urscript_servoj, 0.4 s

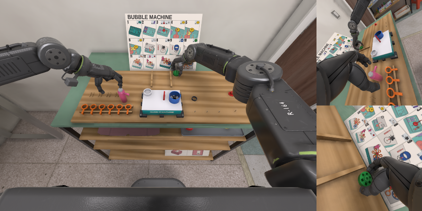R joints 84 15 -104 40 103 -38 -8, 720 -109 36, 0 0 -100, 87 50 0, 48, tips 12 10 104, 20 69 105, 6 71 105, -8 34 55, -18 33 50. L joints 108 66 -108 117 103 -48 -13, 469 189 160, 0 -1 -100, -52 86 -1, 57, tips 13 -5 104, 20 -74 105, 5 -74 105, -8 -34 56, -18 -33 50. Torso joints 683. Base. Head 0 54. Camera 127 1 523, 58 0 -82, 0 -100 0
servoj([1.4651, 0.2633, -1.8180, 0.7054, 1.8037, -0.6705, -0.1343]) # right
rq_move(105) # right
set_thumb([0.012, 0.010, 0.104]) # right
set_index([0.020, 0.069, 0.105]) # right
set_middle([0.006, 0.071, 0.105]) # right
set_ring([-0.008, 0.034, 0.055]) # right
set_little([-0.018, 0.033, 0.050]) # right
servoj([1.8831, 1.1557, -1.8934, 2.0396, 1.8026, -0.8427, -0.2265]) # left
rq_move(76) # left
set_thumb([0.013, -0.005, 0.104]) # left
set_index([0.020, -0.074, 0.105]) # left
set_middle([0.005, -0.074, 0.105]) # left
set_ring([-0.008, -0.034, 0.056]) # left
set_little([-0.018, -0.033, 0.050]) # left
set_torso([0.683])
set_base([0.000, 0.000, 0.0000])
set_head([0.0016, 0.9506])

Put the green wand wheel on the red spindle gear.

servoj([1.4521, 0.2573, -1.8130, 0.6911, 1.8023, -0.6629, -0.1437]) # right
rq_move(148) # right
set_thumb([0.012, 0.016, 0.104]) # right
set_index([0.020, 0.061, 0.105]) # right
set_middle([0.006, 0.063, 0.105]) # right
set_ring([-0.008, 0.034, 0.054]) # right
set_little([-0.018, 0.033, 0.049]) # right
rq_move(75) # left
set_index([0.020, -0.073, 0.105]) # left
set_ring([-0.008, -0.033, 0.055]) # left
set_little([-0.017, -0.033, 0.050]) # left
set_base([0.000, 0.000, 0.0005])
